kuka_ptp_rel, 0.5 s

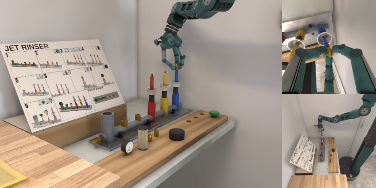R joints 8 55 35 25 -86 99, 639 -75 201, -8 -25 -97, -31 -92 26, 15, tips 0 -15 151, 14 8 152, -14 8 151. Torso joints 830. Base. Camera -339 673 382, 84 -48 -25, -50 -87 0

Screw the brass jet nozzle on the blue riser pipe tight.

PTP_REL {A1 -0.25, A2 2.86, A3 -6.23, A4 -9.50, A5 -18.22, A6 -55.28}
GRIP(27.5)
SET_thumb({thumb_x 0.0, thumb_y -6.7, thumb_z 1.9})
SET_index({index_x 4.5, index_y 1.8, index_z 1.2})
SET_middle({middle_x -5.0, middle_y 2.1, middle_z 1.1})
